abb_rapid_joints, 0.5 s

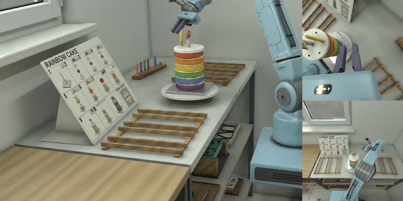R joints 42 21 8 85 -104 -94 -74, 551 -179 256, 44 62 -65, 82 -57 1, 15. Torso joints 338. Base. Camera -19 1576 570, 35 -88 -31, -94 -35 -5
MoveAbsJ [41.7,21.4,7.6,84.8,-103.9,-94.1,-73.6], vmax, fine, tool0;
g_MoveTo 14.9;
Set_torso [337.7];
Set_base [0.0,0.0,0.0];

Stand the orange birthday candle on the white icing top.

MoveAbsJ [40.0,36.9,4.7,71.0,-107.0,-79.1,-71.4], vmax, fine, tool0;
